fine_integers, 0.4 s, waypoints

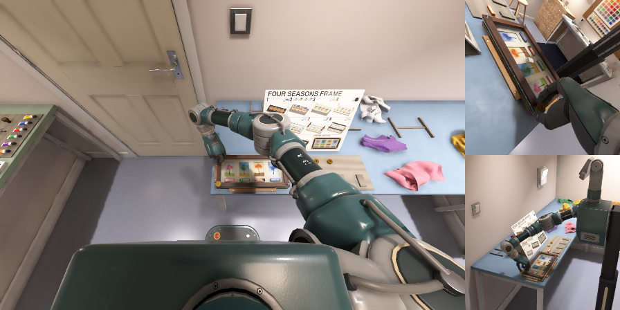R 469 61 832, 0 0 -100, -86 -51 0, 15, tips 15 31 124, 24 60 125, 6 63 124, -11 43 56, -22 42 51. Base. Head 0 62. Camera 119 -1 1495, 47 0 -88, 0 -100 0
46867,6131,83237,27297,-15527,-1,1549,1525,3093,12364,2386,6027,12483,588,6258,12443,-1058,4306,5617,-2194,4171,5063,0,0,0,6,10812

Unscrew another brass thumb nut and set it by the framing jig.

46881,6152,83101,26981,-16103,70,1829,1524,2900,12370,2358,6239,12490,601,6457,12456,-991,4255,5607,-2117,4089,5104,3,3,1,2,10810
